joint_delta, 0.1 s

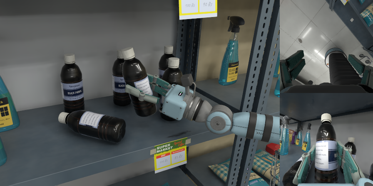R joints 2 61 86 -111 -14 -18, 533 -527 138, 97 -9 23, -13 -98 15, 54. L joints 69 0 46 0 -115 0, 553 211 4, 0 0 -100, 0 -100 0, 120. Torso joints 373. Camera 319 59 372, 31 -87 -38, -94 -34 1

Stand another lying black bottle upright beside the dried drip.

R478451515553385386482 L498501505500498499500
